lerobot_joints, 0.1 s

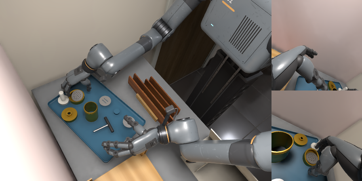R joints 16 13 -19 85 -4 -65 38, 628 -215 59, 0 0 -100, 98 -21 0, 71, tips 17 3 124, 28 90 125, 6 90 125, -13 40 67. L joints 90 55 -139 106 -39 -56 -127, 585 86 198, 47 -80 -37, -86 -51 1, 96, tips 17 13 122, 29 -106 123, 6 -107 125, -13 -40 67. Torso joints 747. Base. Camera 723 312 832, -35 -45 -82, -87 47 12
{"right_j1.pos": 16.1, "right_j2.pos": 13.0, "right_j3.pos": -18.6, "right_j4.pos": 85.0, "right_j5.pos": -4.4, "right_j6.pos": -65.3, "right_j7.pos": 37.8, "right_grip.pos": 74, "right_thumb_x.pos": 16.7, "right_thumb_y.pos": 2.8, "right_thumb_z.pos": 123.5, "right_index_x.pos": 27.5, "right_index_y.pos": 90.3, "right_index_z.pos": 125.0, "right_middle_x.pos": 5.6, "right_middle_y.pos": 90.3, "right_middle_z.pos": 124.8, "right_ring_x.pos": -13.1, "right_ring_y.pos": 40.1, "right_ring_z.pos": 66.7, "left_j1.pos": 90.4, "left_j2.pos": 54.7, "left_j3.pos": -139.4, "left_j4.pos": 106.3, "left_j5.pos": -39.5, "left_j6.pos": -56.3, "left_j7.pos": -127.2, "left_grip.pos": 100, "left_thumb_x.pos": 16.8, "left_thumb_y.pos": 12.9, "left_thumb_z.pos": 121.9, "left_index_x.pos": 29.1, "left_index_y.pos": -106.0, "left_index_z.pos": 123.5, "left_middle_x.pos": 5.6, "left_middle_y.pos": -106.9, "left_middle_z.pos": 124.6, "left_ring_x.pos": -13.1, "left_ring_y.pos": -40.3, "left_ring_z.pos": 66.9, "t1.pos": 747.4, "forward.pos": 0.0, "left.pos": 0.0, "turn_left.pos": 0.0}

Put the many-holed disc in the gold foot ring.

{"right_j1.pos": 19.5, "right_j2.pos": 12.4, "right_j3.pos": -22.7, "right_j4.pos": 80.6, "right_j5.pos": -12.2, "right_j6.pos": -72.7, "right_j7.pos": 59.1, "right_grip.pos": 91, "right_thumb_x.pos": 16.7, "right_thumb_y.pos": -5.7, "right_thumb_z.pos": 123.8, "right_index_x.pos": 28.5, "right_index_y.pos": 98.1, "right_index_z.pos": 124.9, "right_middle_x.pos": 5.6, "right_middle_y.pos": 98.9, "right_middle_z.pos": 124.7, "right_ring_x.pos": -13.1, "right_ring_y.pos": 40.1, "right_ring_z.pos": 67.1, "left_j1.pos": 90.5, "left_j2.pos": 54.7, "left_j3.pos": -139.4, "left_j4.pos": 106.3, "left_j5.pos": -39.4, "left_j6.pos": -56.3, "left_j7.pos": -127.2, "left_grip.pos": 100, "left_thumb_x.pos": 16.8, "left_thumb_y.pos": 12.6, "left_thumb_z.pos": 122.0, "left_index_x.pos": 29.1, "left_index_y.pos": -105.9, "left_index_z.pos": 123.5, "left_middle_x.pos": 5.6, "left_middle_y.pos": -106.9, "left_middle_z.pos": 124.6, "left_ring_x.pos": -13.0, "left_ring_y.pos": -40.3, "left_ring_z.pos": 66.8, "t1.pos": 746.9, "forward.pos": -0.2, "left.pos": 0.0, "turn_left.pos": 0.0}
